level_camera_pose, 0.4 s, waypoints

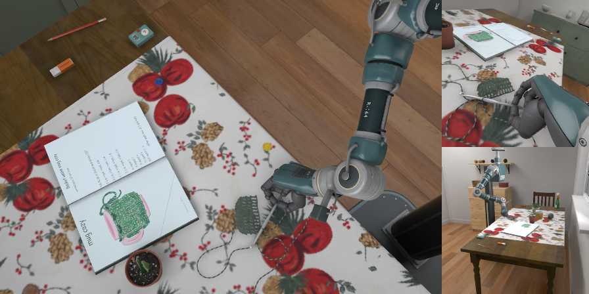R 88 903 235, -26 92 -28, -76 -2 65, 0, tips 18 37 106, 20 52 109, 6 45 63, -10 43 56, -22 42 51. Camera 1669, -4 92 38, 100 4 0
R522726309474592472424498565000t500500500i500500500m500500500r500500500l500500500

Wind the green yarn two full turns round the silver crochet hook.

R519726304473592470424499565000t501507496i500492495m500499500
